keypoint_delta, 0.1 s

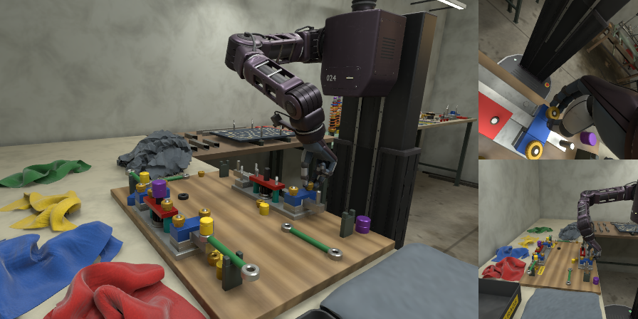R 175 228 679, -18 98 -12, 82 21 54, 15, tips 11 24 104, 20 52 105, 5 51 105, -8 34 54, -18 33 49. Base. Camera 319, 1 25 97, 100 -3 0

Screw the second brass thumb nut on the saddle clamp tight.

R503500488500504542482497507t504512497i499493498m500496498r500500499l501500499 B500500500
